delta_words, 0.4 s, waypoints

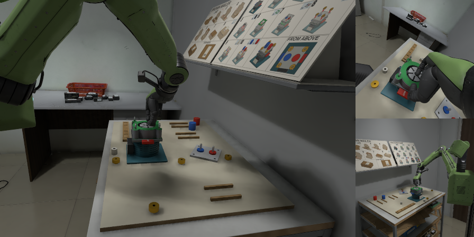R -77 238 673, -14 99 -4, -28 0 96, 13, tips 18 27 107, 17 67 108, 6 43 74, -10 40 66. Base. Camera 1193, 2 30 95, 100 -7 0

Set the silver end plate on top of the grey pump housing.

R left 1 up 5 near 1 tipaway 0 open 1t500500500i500500500m500500500r500501500 B500500500
